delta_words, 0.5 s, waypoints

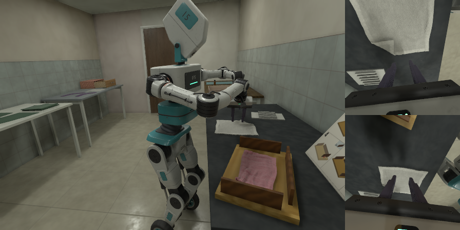R 377 375 1035, 13 88 46, -96 0 28, 45. L 453 374 1299, 12 93 36, -96 1 29, 45. Base. Camera 1321, -2 30 95, 100 5 0

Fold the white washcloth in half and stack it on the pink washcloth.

R right 4 down 1 away 14 tipaway 1 tipright 1 L right 3 down 1 away 16 tipaway 2 ccw 1 B500500500
